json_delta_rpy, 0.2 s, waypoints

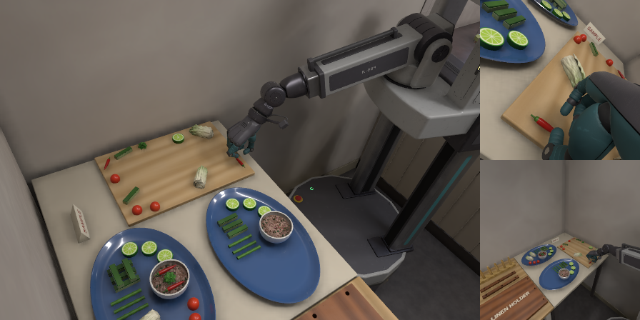R 618 59 41, 0 0 -100, 94 35 0, 6, tips 17 30 104, 18 65 104, 6 36 87, -8 32 78, -18 32 70. Base. Camera 922 887 879, -25 -67 -70, -96 26 9

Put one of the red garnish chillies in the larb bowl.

{"arm": {"position": {"x": -0.5, "y": -0.4, "z": -7.8}, "thumb": {"thumb_x": 0.2, "thumb_y": 0.1, "thumb_z": -0.5}, "index": {"index_x": -0.2, "index_y": 0.6, "index_z": 0.0}, "middle": {"middle_x": -0.1, "middle_y": 0.1, "middle_z": 0.1}, "ring": {"ring_x": -0.1, "ring_y": 0.0, "ring_z": -0.5}, "little": {"little_x": 0.6, "little_y": 0.1, "little_z": 0.4}}}
